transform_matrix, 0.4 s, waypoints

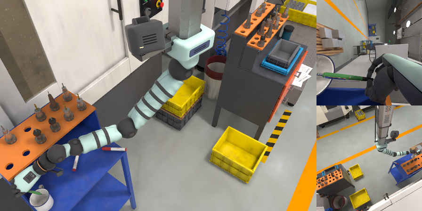R 803 -141 180, 56 -54 -63, 79 57 22, 0, tips 15 36 107, 21 53 109, 5 45 63, -12 42 56, -28 40 51. Base. Camera 656 630 1241, -43 -52 -74, -76 65 -1
matrix: -0.236 0.792 0.563 0.803 0.621 0.569 -0.540 -0.141 -0.748 0.222 -0.626 0.180; gripper: 0.000; thumb: 0.015 0.036 0.107; index: 0.021 0.053 0.109; middle: 0.005 0.045 0.063; ring: -0.012 0.042 0.056; little: -0.028 0.040 0.051
base: 0.000 0.000 0.000

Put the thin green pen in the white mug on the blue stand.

matrix: -0.187 0.762 0.621 0.797 0.564 0.600 -0.567 -0.133 -0.804 0.244 -0.542 0.146; gripper: 0.001; thumb: 0.017 0.045 0.103; index: 0.020 0.044 0.104; little: -0.027 0.039 0.051
